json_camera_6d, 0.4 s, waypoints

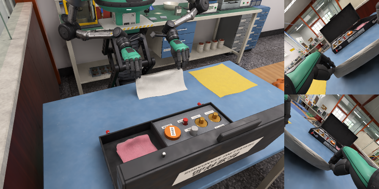R -20 -92 868, 15 94 30, 42 21 -88, 0, tips 12 46 122, 18 56 126, 2 56 126, -13 48 122, -28 50 109. L 187 -145 937, 13 95 28, -34 -22 91, 0, tips 17 -49 121, 23 -58 127, 4 -52 124, -12 -49 122, -28 -50 109. Base. Camera 546, 1 -79 -61
{"right": {"position": [-0.020, -0.092, 0.868], "rotation": [0.894, -0.258, 0.366, 0.422, 0.210, -0.882], "gripper": 0.000, "thumb": [0.012, 0.046, 0.122], "index": [0.018, 0.056, 0.126], "middle": [0.002, 0.056, 0.126], "ring": [-0.013, 0.048, 0.122], "little": [-0.028, 0.050, 0.109]}, "left": {"position": [0.187, -0.145, 0.937], "rotation": [-0.932, 0.217, -0.289, -0.336, -0.225, 0.915], "gripper": 0.000, "thumb": [0.017, -0.049, 0.121], "index": [0.023, -0.058, 0.127], "middle": [0.004, -0.052, 0.124], "ring": [-0.012, -0.049, 0.122], "little": [-0.028, -0.050, 0.109]}, "base": [0.000, 0.000, 0.000]}

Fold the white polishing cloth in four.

{"right": {"position": [-0.020, -0.106, 0.855], "rotation": [0.894, -0.257, 0.367, 0.443, 0.388, -0.808], "gripper": 0.000, "thumb": [0.019, 0.071, 0.109], "index": [0.020, 0.036, 0.117], "middle": [0.004, 0.047, 0.121], "ring": [-0.013, 0.050, 0.122], "little": [-0.028, 0.050, 0.109]}, "left": {"position": [0.188, -0.161, 0.924], "rotation": [-0.932, 0.212, -0.294, -0.358, -0.407, 0.841], "gripper": 0.000, "thumb": [0.020, -0.072, 0.108], "index": [0.019, -0.036, 0.117], "middle": [0.004, -0.046, 0.121], "ring": [-0.012, -0.050, 0.122], "little": [-0.028, -0.051, 0.109]}, "base": [0.001, 0.000, 0.000]}
